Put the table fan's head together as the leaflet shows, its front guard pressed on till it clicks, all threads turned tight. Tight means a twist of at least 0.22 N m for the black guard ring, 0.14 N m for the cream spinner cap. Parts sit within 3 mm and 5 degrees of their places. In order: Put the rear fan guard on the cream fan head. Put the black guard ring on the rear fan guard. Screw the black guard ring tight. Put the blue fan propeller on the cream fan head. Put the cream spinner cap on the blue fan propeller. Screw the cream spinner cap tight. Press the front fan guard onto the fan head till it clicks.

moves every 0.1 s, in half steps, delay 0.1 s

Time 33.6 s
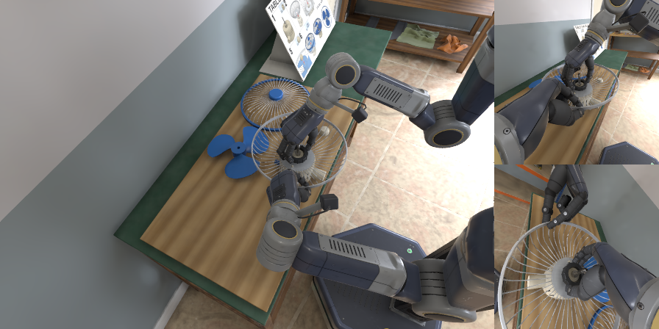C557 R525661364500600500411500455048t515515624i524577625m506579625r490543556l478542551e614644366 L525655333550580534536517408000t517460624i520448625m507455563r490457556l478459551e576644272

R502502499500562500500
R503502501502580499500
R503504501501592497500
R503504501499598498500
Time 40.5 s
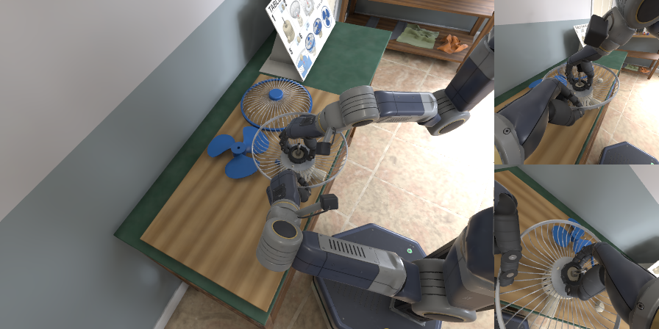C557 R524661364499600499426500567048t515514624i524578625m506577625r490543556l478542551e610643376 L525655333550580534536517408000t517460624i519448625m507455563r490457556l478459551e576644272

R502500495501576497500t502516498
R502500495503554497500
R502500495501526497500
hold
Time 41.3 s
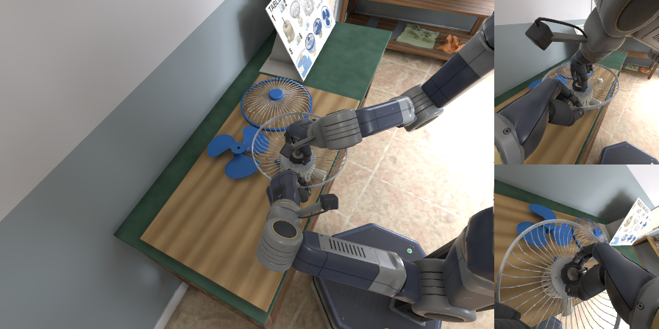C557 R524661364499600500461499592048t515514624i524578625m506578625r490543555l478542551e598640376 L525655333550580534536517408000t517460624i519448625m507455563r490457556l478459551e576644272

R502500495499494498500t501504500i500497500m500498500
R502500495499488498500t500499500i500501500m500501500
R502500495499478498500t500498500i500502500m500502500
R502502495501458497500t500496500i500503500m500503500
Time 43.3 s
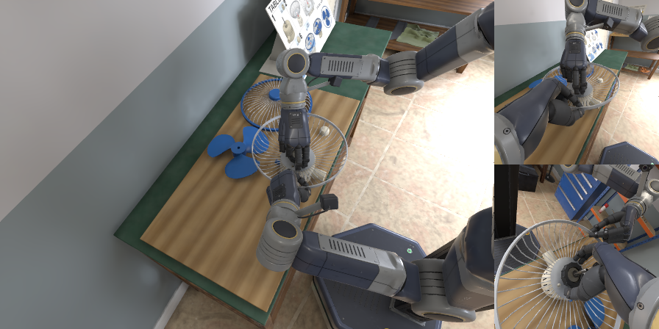C557 R525662363499600501520501402062t515508625i524585625m507585625r490540566l479539560e589628400 L525655333550580534536517408000t517460624i519448625m507455563r490457556l478459551e576645272

R502498499500406500500e420436508
R502498499498426501500e435436515
R503498501500448500500e454448513
R503498501500472500500
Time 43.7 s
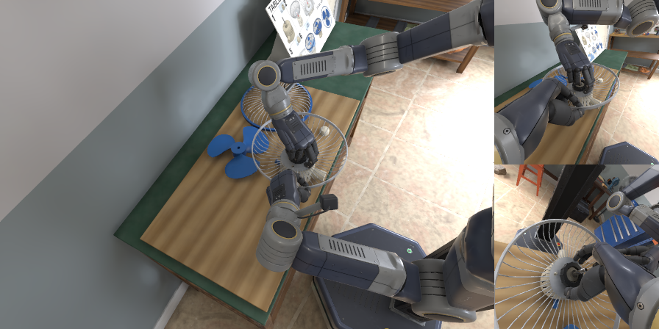C557 R525662363499600500570501429062t515508625i524585625m507585625r490540566l479539560e575615402 L525655333550580534536517408000t517460624i519448625m507455563r490457556l478459551e576644272

hold
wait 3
R503500501
hold
hold
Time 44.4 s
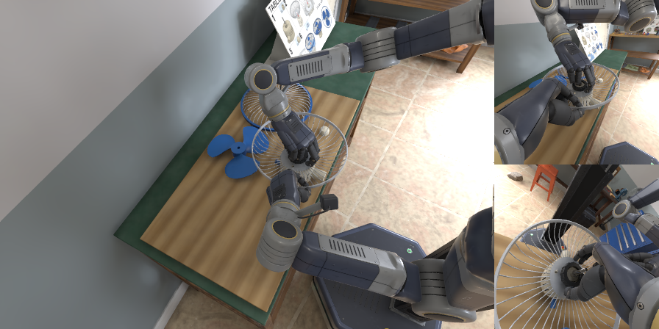C557 R525662364499600500573500431062t515508625i524585625m507585625r490540566l479539560e574614402 L525655333550580534536517408000t517460624i519448625m507455563r490457556l478459551e576644272

R504500499
hold
hold
R501498502500502500500t500508500i500495500m500495500e496492506
R501498502500504500500t500510500e497488510
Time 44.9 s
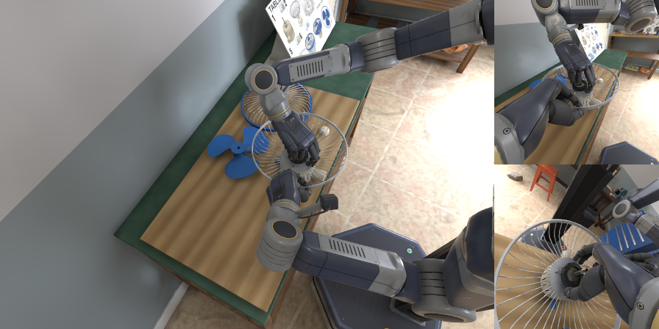C557 R525662363499600500573500431062t515508625i524585625m507585625r490540566l479539560e574614403 L525655333550580534536517408000t517460624i519448625m507455563r490457556l478459551e576644272

R501498502500504500500t500504500i500495500m500495500e497488510
R503498501500506500500t500498500i500495500m500495500e499492509
R503498501499512498500i500495500m500495500
R502498499500524500500t501506499i500498499m500498499l500500499
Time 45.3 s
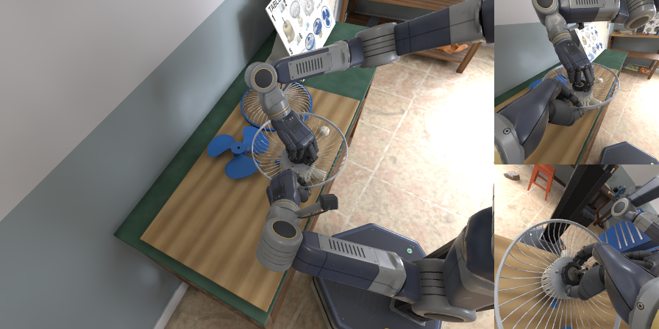C557 R525662364500600500569500428052t515512625i524579625m506580626r490540566l479539560e575613405 L525655333550580534536517408000t517460624i519448625m507455563r490457556l478459551e576644272

R502498499500546500500t501513499i499496500m500495499r500500497l500500498
R503500501500568500500t501517498i499494499m499493498l501500497
R503500501500584500500i499493499r500500497
R502500499500592500500t501516498i499490499m500490498r500500497l501501497e581550507
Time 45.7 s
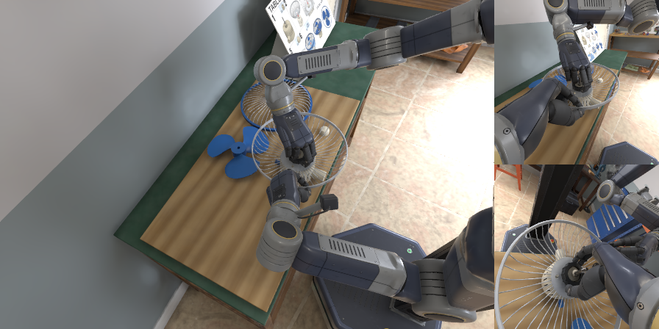C557 R525662364500600500535500406049t515515624i524578625m506579625r490540563l479539557e586621407 L525655333550580534536517408000t517460624i519448625m507455563r490457556l478459551e576644272

R502500499500594500500m500490498r500500497e584558486
R502500499500596500500r500500497l500500498
R502500499502596499500i499491499r500500497l500500498
R502500499502596499500
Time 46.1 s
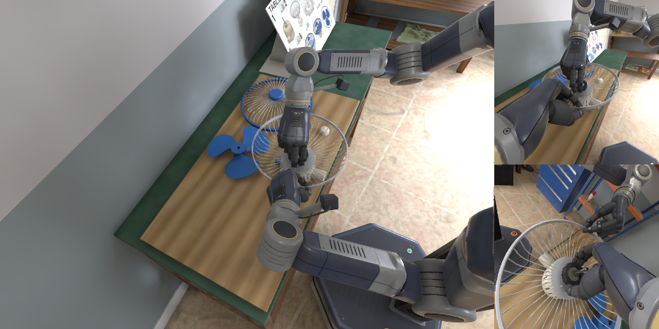C557 R525662364500600500463500407049t515515624i524578626m506579625r491540560l479539555e605634401 L525655333550580534536517408000t517460624i519448625m507455563r490457556l478459551e576644272

R503500501500596500500r500501498l500501498
R503502501500596500500
R503502501502596499500
R502500499502596499500r499501499l500501499
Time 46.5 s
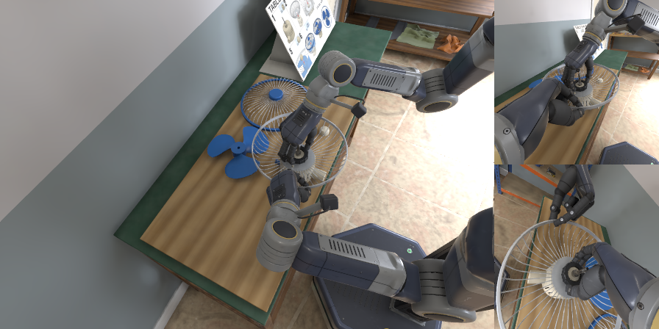C557 R525662364500600499410500456049t515515624i524578626m506579625r491541558l479540552e618642383 L525655332550580534536517408000t517460624i519448625m507455563r490457556l478459551e576644272

R502502499502596499500
R503502501502594499500
R504502501501594497500r500501499l500501499
R503502501501596497500
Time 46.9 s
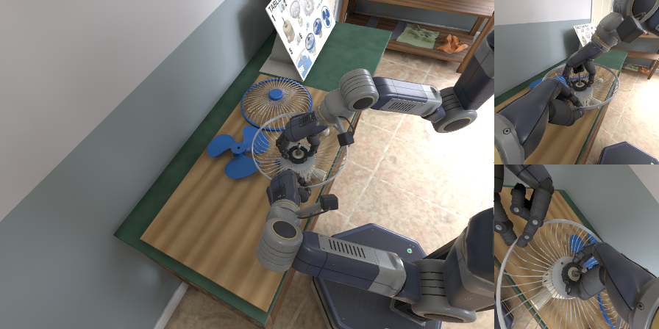C557 R524662364500600499404500527049t515515625i524578626m506579625r490541557l478541552e617643378 L525655332550580534536517408000t517460624i519448625m507455563r490457556l478459551e576644272

R503502501502598499500
R502502499502594499500r500501499e404476518
R502500499502574499500
R502500499499552498500
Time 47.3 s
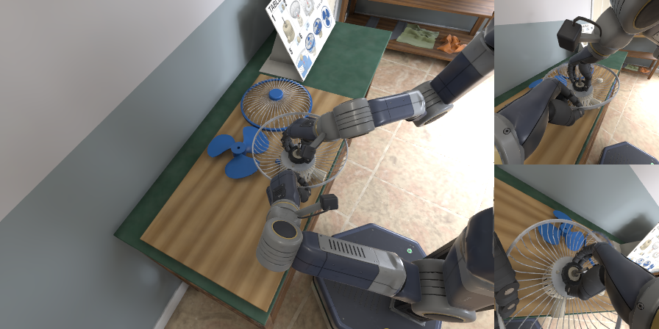C557 R524662364499600500444499583048t515515625i524578626m506579625r490542556l478542551e599639381 L525655333550580534536517408000t517460624i519448625m507455563r490457556l478459551e576644272

R504500499499528498500
hold
R504500499500500500500
hold
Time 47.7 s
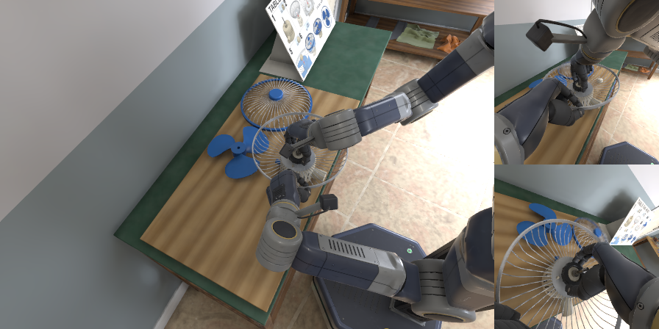C557 R524662364500600500461500592048t515515625i524578626m506579625r490543556l478542551e596638380 L525655333550580534536517408000t517460624i519448625m507455563r490457556l478459551e576644272

Rt500512498i499493499m500493498
Rt500504500i500498500m500498500
R503500497500494500500t500499500i500501500m500501500
R503500497500488500500t500498500i500502500m500502500
R504500499498480501500t500497500i500503500m500503500
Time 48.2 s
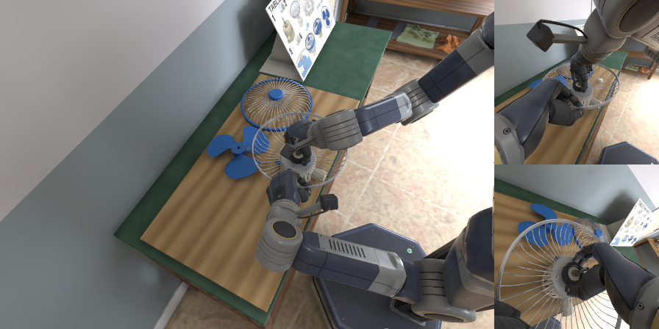C557 R525662364500600500457500590052t515514625i524580626m506581626r490543556l478542551e597639381 L525655333550580534536517408000t517460624i519448625m507455563r490457556l478459551e576644272

R504500499498460501500t500495500i500504500m500504500
R502500499500438500500t500495500i500505500m500505500r500500503l501498502
R502500499500420500500t500497500i500503500m500502500r500499504l500499503e575516500
R502498499500408500500r500498507l501498506
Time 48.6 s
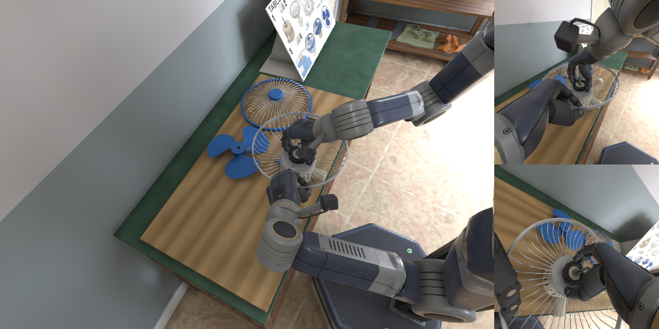C557 R525662363501600500422501563062t515509625i524585626m506585625r490542558l479541553e609642381 L525655332550580534536517408000t517460624i519448625m507455563r489457556l478459551e576644272

R502498499498402501500r500499504l500499503
R502498499499402503500r500500504l501498503
R503498501499402503500r500500502l500499503
R501498502501402502500
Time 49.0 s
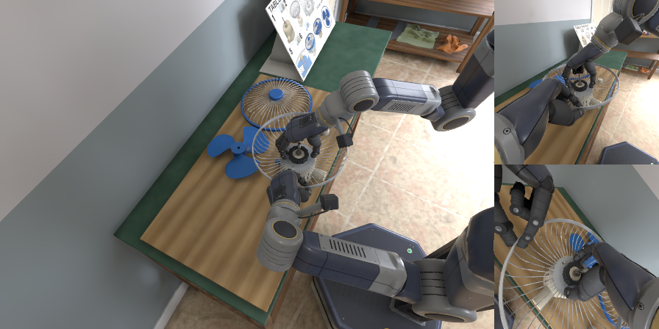C557 R525662363501600500400501493062t515509625i524585626m506585626r490541563l479539557e619643379 L525655332550580534536517408000t517460624i519448625m507455563r490457556l478459551e576644272

R501498502501402502500r500500502e473482572
R503498501498402501500l500500501
R503500503497400499500r500500502
R503498501499400498500r500499501
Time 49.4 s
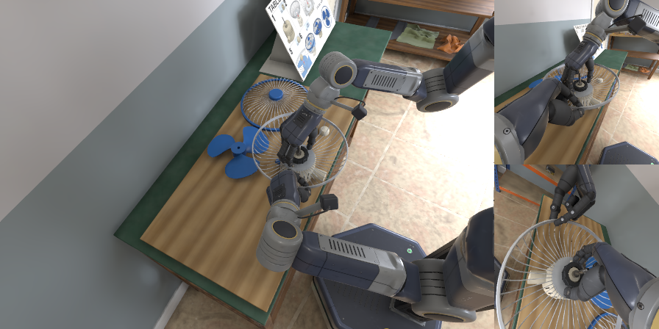C557 R525662364500600500432501427062t515509625i524585626m506585626r490541565l478539559e611637396 L525655333550580534536517408000t517460624i519448625m507455563r490457556l478459551e576644272

R502498499500402500500
R502498499498402501500
R502496499497402499500
R500496500500402500500
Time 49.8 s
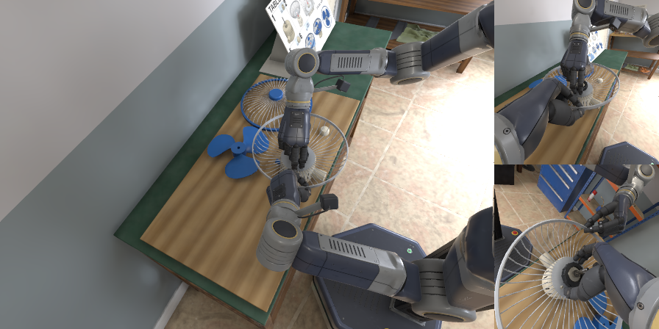C557 R525662364500600500501500400062t515509625i524585626m506585626r490540566l478539559e593626407 L525655333550580534536517408000t517460624i519448625m507455563r490457556l478459551e576644272

R500498500500402500500
R502498499500406500500e416440490
R502498499500424500500
R502498499500448500500
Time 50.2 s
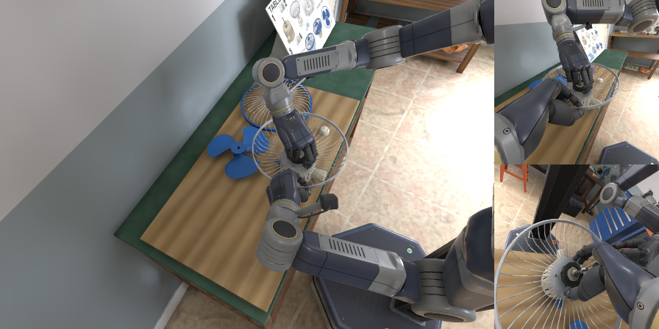C557 R525662364500600500564500423062t515509625i524585626m506585626r490540566l478539559e576614405 L525655333550580534536517408000t517460624i519448625m507455563r490457556l478459551e576644272

R502498499500472500500
hold
hold
hold
R503500501500502500500t500508500i500492500m500495500
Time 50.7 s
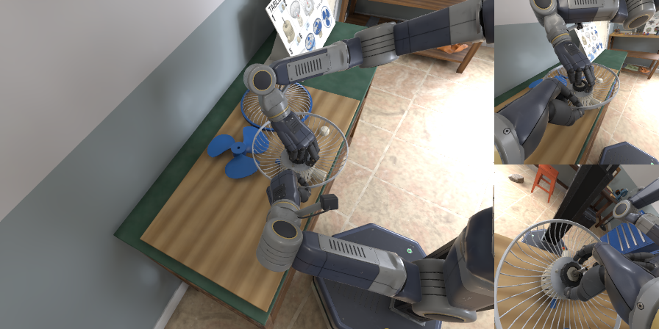C557 R525662364500600500573500432062t515509625i524585626m506585626r490540566l478539559e573612404 L525655333550580534536517408000t517460624i519448625m507455563r490457556l478459551e576644272

R503500501499504503500t500510500i500490500
R503500501499506503500t500504500i500495500m500495500
R504498499500506500500t500498500m500495500
R504498499500512500500t500502499i499497499m500498499
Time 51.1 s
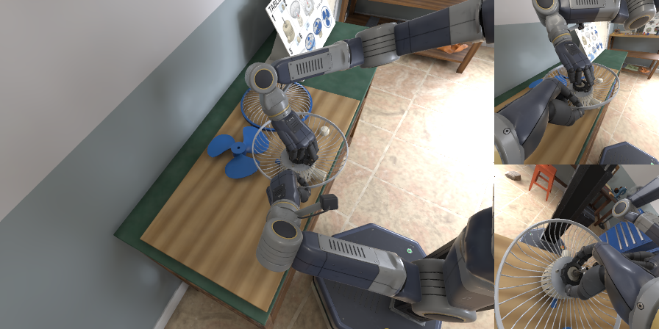C557 R525662364500600500571500429052t515513625i524579626m506580626r490540566l478539559e574613404 L525655333550580534536517408000t517460624i519448625m507455563r490457556l478459551e576644272

R502500499500524500500t501510499i499494499m500497499r500500498l501501499
R503500501500546500500t502517498i499492499m500495499r500500497l501500497
R503498501500568500500t502517498i499492499m500494499
R504500499500582500500t502517498i499491499m500493499r500500497l501500497e571544514
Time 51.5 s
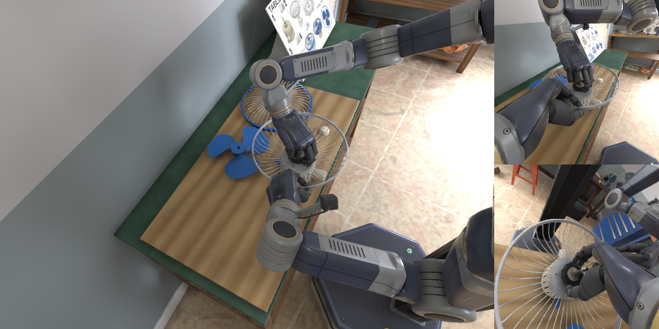C557 R525662364500600500549500413049t514514624i524578625m506578625r490540564l479539557e582618406 L525655332550580534536517408000t517460624i519448625m507455563r489457556l478459551e576644272

R504500499500592500500t503517498i499490499r500500497l501500497
R504500499500596500500
R504500499500596500500r500500497l500500498
R504500499500596500500
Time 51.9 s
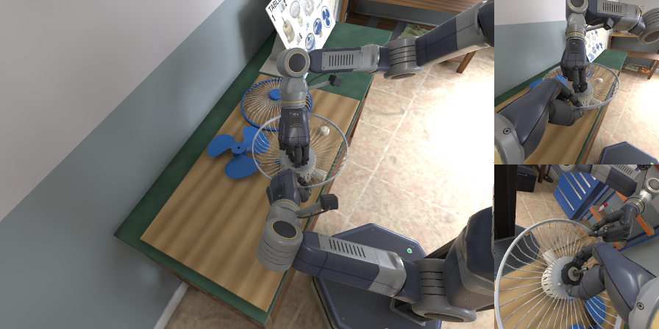C557 R525662364500600500481500402049t514515624i524578625m506578625r491540561l480539554e601630404 L525655333550580534536517408000t517460624i519448625m507455563r490457556l478459551e576644272

R504502499502596499500r500501497l500501498
R504502499502596499500
R503502497502596499500e555538424
R503502497502596499500t504516497r499501499l500501499
